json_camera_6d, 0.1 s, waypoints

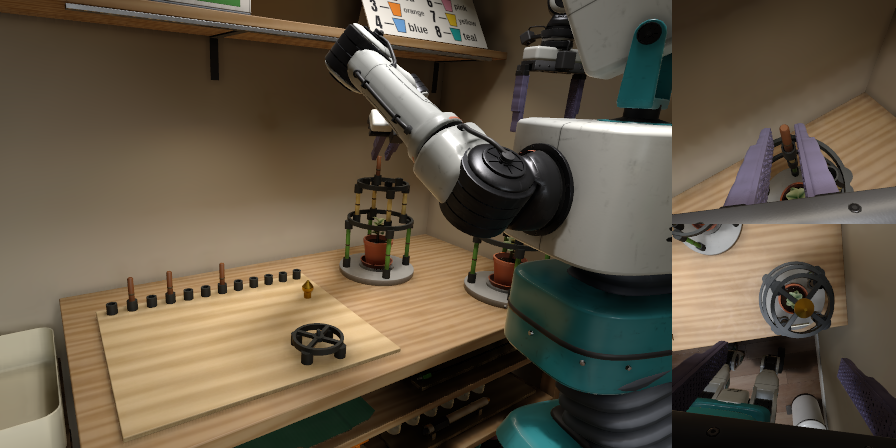R 463 -216 1002, -5 96 28, 96 -3 28, 128. L 122 -188 1213, -16 39 91, 98 0 18, 26. Base. Camera 483, 5 -96 -28
{"right": {"position": [0.463, -0.216, 1.002], "rotation": [-0.277, -0.282, 0.919, 0.960, -0.034, 0.279], "gripper": 0.128}, "left": {"position": [0.122, -0.188, 1.213], "rotation": [-0.069, -0.921, 0.382, 0.984, 0.000, 0.176], "gripper": 0.026}, "base": [0.000, 0.000, 0.000]}

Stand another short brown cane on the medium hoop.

{"right": {"position": [0.462, -0.216, 1.002], "rotation": [-0.277, -0.282, 0.918, 0.960, -0.034, 0.279], "gripper": 0.128}, "left": {"position": [0.117, -0.184, 1.172], "rotation": [-0.123, -0.913, 0.388, 0.970, -0.027, 0.243], "gripper": 0.026}, "base": [0.000, 0.000, 0.000]}
